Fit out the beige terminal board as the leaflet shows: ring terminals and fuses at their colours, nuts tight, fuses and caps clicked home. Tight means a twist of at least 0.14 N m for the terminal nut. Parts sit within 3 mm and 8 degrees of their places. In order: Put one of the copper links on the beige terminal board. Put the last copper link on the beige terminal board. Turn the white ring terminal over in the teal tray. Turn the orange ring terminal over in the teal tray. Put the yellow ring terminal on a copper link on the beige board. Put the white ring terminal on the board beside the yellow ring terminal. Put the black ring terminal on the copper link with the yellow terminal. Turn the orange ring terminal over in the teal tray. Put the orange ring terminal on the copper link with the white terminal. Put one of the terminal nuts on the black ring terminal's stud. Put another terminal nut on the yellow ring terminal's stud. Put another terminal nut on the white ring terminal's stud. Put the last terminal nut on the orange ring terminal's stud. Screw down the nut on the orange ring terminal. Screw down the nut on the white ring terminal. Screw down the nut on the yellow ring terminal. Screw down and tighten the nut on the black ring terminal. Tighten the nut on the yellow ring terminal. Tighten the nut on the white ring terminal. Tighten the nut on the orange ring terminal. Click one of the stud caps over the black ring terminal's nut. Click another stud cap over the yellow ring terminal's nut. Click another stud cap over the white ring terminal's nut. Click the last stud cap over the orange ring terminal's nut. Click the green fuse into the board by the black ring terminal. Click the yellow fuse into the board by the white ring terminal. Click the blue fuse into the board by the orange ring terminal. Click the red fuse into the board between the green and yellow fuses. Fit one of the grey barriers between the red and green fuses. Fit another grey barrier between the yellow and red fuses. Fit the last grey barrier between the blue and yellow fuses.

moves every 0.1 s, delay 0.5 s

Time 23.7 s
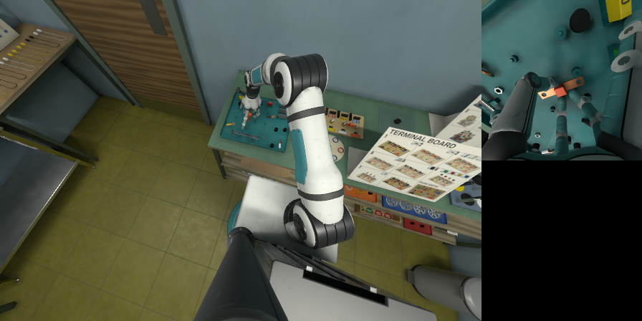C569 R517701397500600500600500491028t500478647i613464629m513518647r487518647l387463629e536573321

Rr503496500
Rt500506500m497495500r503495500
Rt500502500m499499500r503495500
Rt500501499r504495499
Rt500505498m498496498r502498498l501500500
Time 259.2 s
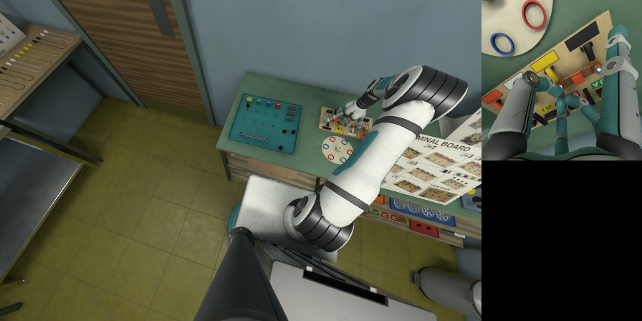C569 R647695379499600507523494597009t500487632i600467640m507510632r492510632l405469643e599572308

hold
Rt500504498m498497498r502497498l496499498
Rt500501499m499499499r501499499l499500499
Rt500499500m500501500r499500500l501500500
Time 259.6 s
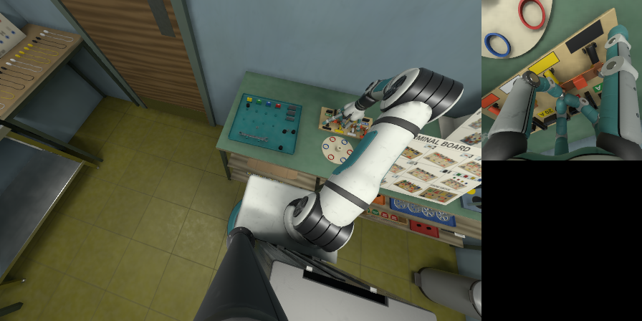C569 R647697379499600507523494597009t500488632i600467640m507510632r492510632l405469643e600573309

Rr499501500
Rt500498500m501501500l500500501
Rt500498500m501501500r499502500l498500499
Rt500496500i502499498m503503500r498504500l496499498
hold
Ri507498494l491497494
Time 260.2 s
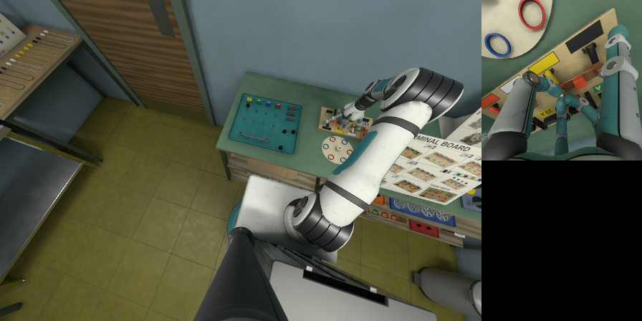C569 R647697379499600507523494597010t500487632i600467640m507511632r492510633l406469643e600573309

Rt500499500i509497493
Ri509497493
Ri506498495l492497493
Ri503499497
Rl493498494
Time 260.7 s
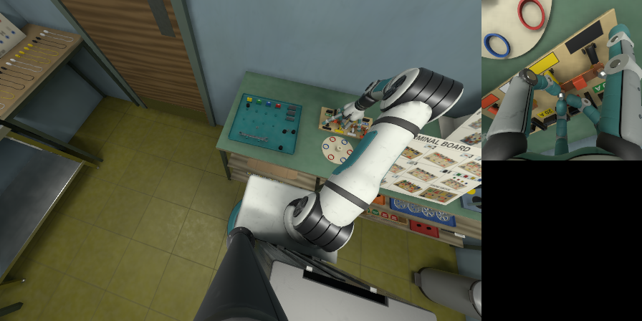C569 R647697379499600507523494597018t500483632i601467639m509513632r490514633l401468641e600573309

Ri503499497l493498494
R500497499
R497487499l497499497
R490477498500498500500
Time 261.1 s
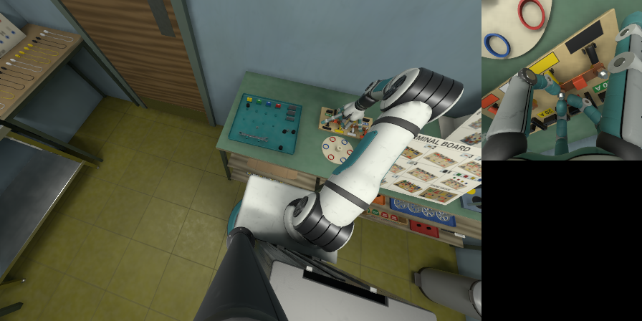C569 R647697379499600507523494597019t500483632i611464631m510514632r489514633l394466636e600573309

R471476496499495499500
R452481494498493499500
R440488492498492500500
R438493492499491500500
